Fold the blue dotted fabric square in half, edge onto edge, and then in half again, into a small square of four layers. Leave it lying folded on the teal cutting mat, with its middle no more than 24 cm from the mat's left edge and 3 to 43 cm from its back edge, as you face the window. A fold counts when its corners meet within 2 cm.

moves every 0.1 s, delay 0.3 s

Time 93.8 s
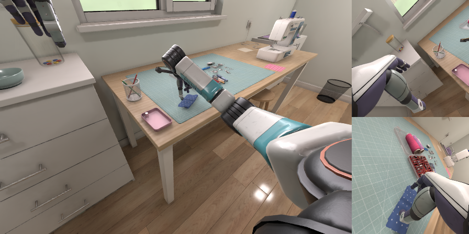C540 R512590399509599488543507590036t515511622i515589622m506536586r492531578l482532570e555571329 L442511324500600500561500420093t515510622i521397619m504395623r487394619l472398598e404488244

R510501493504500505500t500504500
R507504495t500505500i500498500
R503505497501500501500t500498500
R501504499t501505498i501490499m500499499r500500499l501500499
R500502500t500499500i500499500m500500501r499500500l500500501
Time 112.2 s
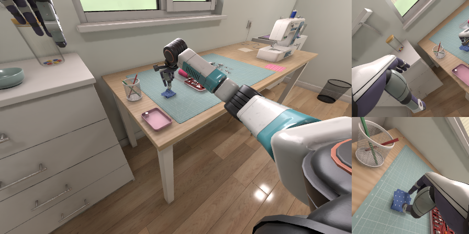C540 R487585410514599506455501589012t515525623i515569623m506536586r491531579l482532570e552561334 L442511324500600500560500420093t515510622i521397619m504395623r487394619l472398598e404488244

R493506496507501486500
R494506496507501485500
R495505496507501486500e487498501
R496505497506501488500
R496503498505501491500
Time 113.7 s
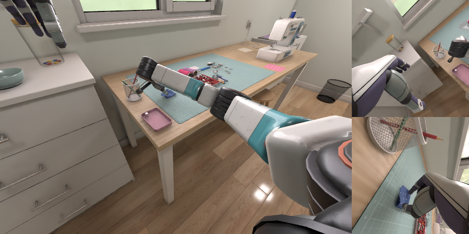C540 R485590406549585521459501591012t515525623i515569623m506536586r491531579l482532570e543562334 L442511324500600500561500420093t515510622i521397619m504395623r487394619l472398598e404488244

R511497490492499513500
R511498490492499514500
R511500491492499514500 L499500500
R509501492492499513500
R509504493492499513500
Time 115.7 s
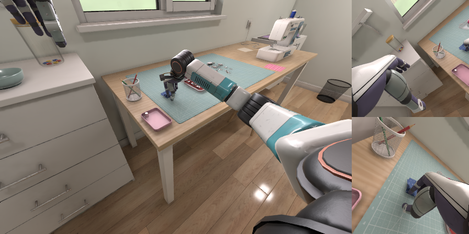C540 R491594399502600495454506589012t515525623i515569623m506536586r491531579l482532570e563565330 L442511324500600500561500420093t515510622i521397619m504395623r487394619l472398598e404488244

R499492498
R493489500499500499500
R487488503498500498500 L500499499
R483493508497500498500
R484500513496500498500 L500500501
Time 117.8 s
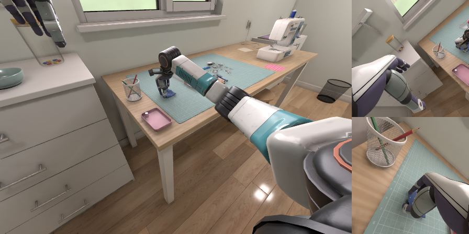C540 R481595407506599488455514588012t515525623i515569623m506536586r491531579l482532570e546562334 L442511323500600500561500420093t515510622i521397619m504395623r487394619l472398598e404488244

R500501502
R499501503
R499501504
R500500504i499503501
R500500504i499504501
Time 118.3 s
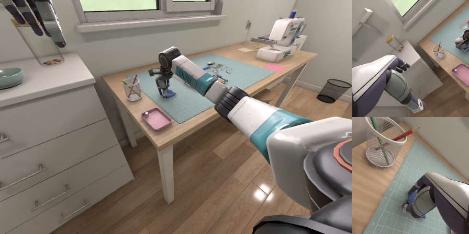C540 R481595407506599488454514588011t515525623i516567622m506536586r491531579l482532570e545562334 L442511324500600500561500420093t515510622i521397619m504395623r487394619l472398598e404488244

R499500503i499505500
R500501502i499506500
hold
R499501501 Le500497498
Ri499505500
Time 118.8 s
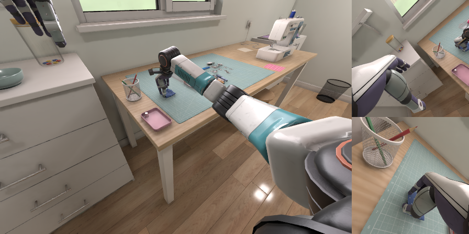C540 R480595409506599488454513588011t515525622i515568623m506536586r491531579l482532570e543561335 L442511324500600500561500420093t515510622i521397619m504395623r487394619l472398598e404488244

R499501500
hold
Ri500505500
R501498499 L501500500
R501495499
R502490499i500501500
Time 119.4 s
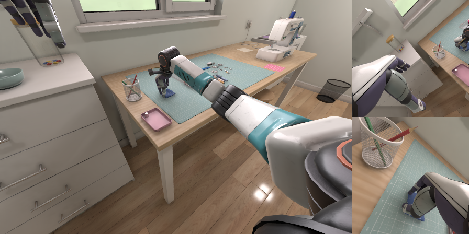C540 R480595410506599488454513588012t515525622i515568623m506536586r491531579l482532570e543561335 L442511324500600500561500421093t515510622i521397619m504395623r487394619l472398598e404488244

R503486497i500497500
R507487492501500501500
R512490488502500501500
R515495486503500501500i500499500
R515498486503500502500
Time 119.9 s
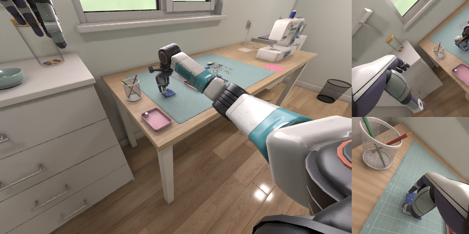C540 R481591408506599488454513588013t515525622i515571623m506536587r491531579l482532570e546560335 L442511324500600500561500420093t515510622i521397619m504395623r487394619l472398598e404488244

R514500487503500502500
R512500489502500501500
R509500491501500501500
R506500494
hold
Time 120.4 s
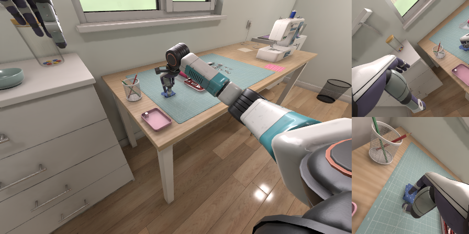C540 R489589401503600494454507589012t515525622i515569623m506536586r491531579l482532570e559564331 L442511324500600500561500420093t515510622i521397619m504395623r487394619l472398598e404488244

hold
hold
hold
R501496499
R503492498t500497500i500504500
R505486497501500500500t500493500i500507500
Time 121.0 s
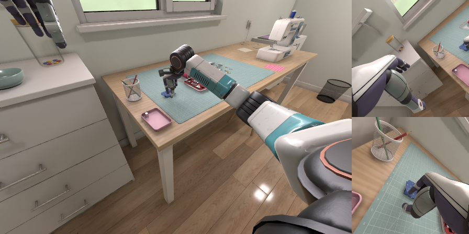C540 R491589399502600495454506589012t515525622i515569623m506536586r491531579l482532570e562564330 L442511324500600500561500420093t515510622i521397619m504395623r487394619l472398598e404488244

R507481496t500490500i500510500
R512475494500498500500t500489500i500511500
R516470493501496501500t500489499i500511499e518485500
R519467492502494501500t500489500i500511499
R521466491502493501500t500493500i500507499
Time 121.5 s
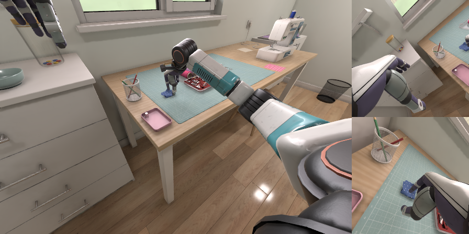C540 R494581398503600495453505588027t515516623i515579623m506536587r491531579l482532570e565561331 L442511324500600500561500420093t515510622i521397619m504395623r487394619l472398598e404488244

R521467491501494501500t500496500
R519469491501494501500
R515475493501495501500 L500499500
R513481495501496501500 L500500501
R510487497
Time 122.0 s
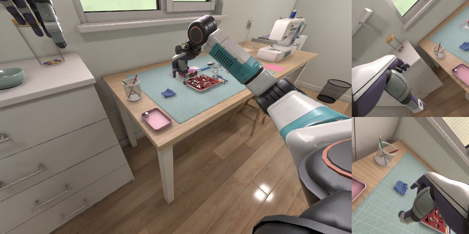C540 R506561393501600500442501582043t515505622i515590622m506536587r491531579l482532570e576553329 L442511324500600500561500420093t515510622i521397619m504395623r487394619l472398598e404488244

R506491498500498500500
hold
hold
R499499499
hold
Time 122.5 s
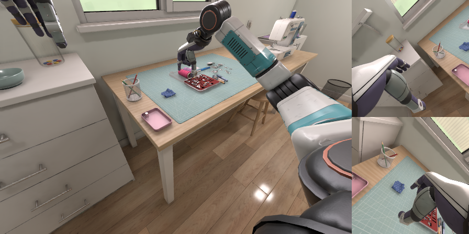C540 R510556392500600501439500580043t515505622i515590622m506536587r491531579l482532570e580550328 L442511324500600500560500420093t515510622i521397619m504395623r487394619l472398598e404488244

R499500500
R498503502500501500500
R496507505499502500500
R492513510499503499500
R488518514499503499500
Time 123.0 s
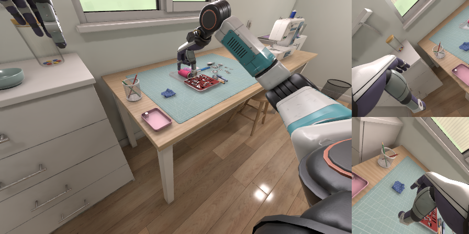C540 R509557392500600500440500580043t515505622i515590622m506536587r491531579l482532570e579550329 L442511324500600500561500420093t515510622i521397619m504395623r487394619l472398598e404488244

R484524518498504499500
R482528521498506499500
R480530523498506498500
R480531523498506498500
R482531522498506499500
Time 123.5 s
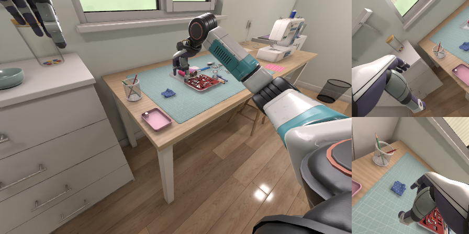C540 R502568400502600496446504584043t515505622i515590622m506536587r491531579l482532570e569555332 L442511324500600500561500420093t515510622i521397619m504395623r487394619l472398598e404488244

R485530518498506499500
R491526512
R496521507
R499516503
R501511501 L501499499
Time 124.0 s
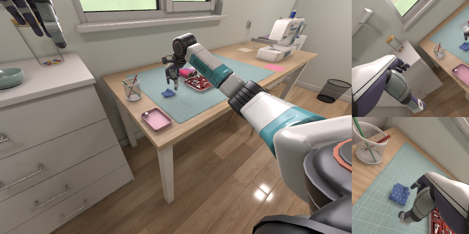C540 R493585411504600491454509588043t515505622i515590622m506536587r491531579l482532570e554559334 L442511324500600500561500420093t515510622i521397619m504395623r487394619l472398598e404488244

R501507501
R500505502
R501504502
R502503502
R503503502
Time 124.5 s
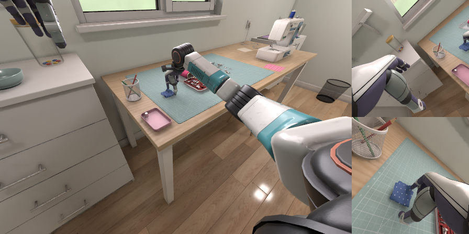C540 R493591413504600492454509588043t515505622i515590622m506536587r491531579l482532570e554561334 L442511324500600500561500421093t515510622i521397619m504395623r487394619l472398598e404488244

R504503502
R505503502 L501499499
R504503502
hold
R500500500
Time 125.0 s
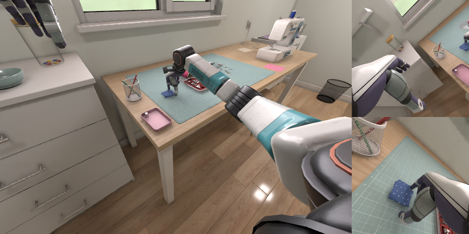C540 R495593414504600492454509588043t515505622i515590622m506536587r491531579l482532570e554561334 L442511324500600500561500420093t515510622i521397619m504395623r487394619l472398598e404488244

hold
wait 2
R501501500
R501502501
R501502500
R501501499
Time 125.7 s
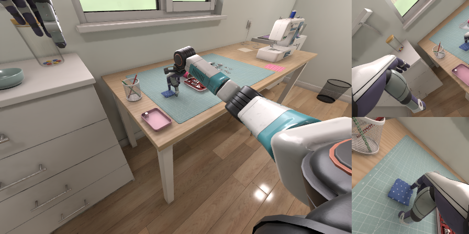C540 R495594414504600492454509589043t515505622i515590622m506536587r491531579l482532570e554561333 L442511324500600500561500420093t515510622i521397619m504395623r487394619l472398598e404488244

R501502499
hold
R500503500
hold
R500503499
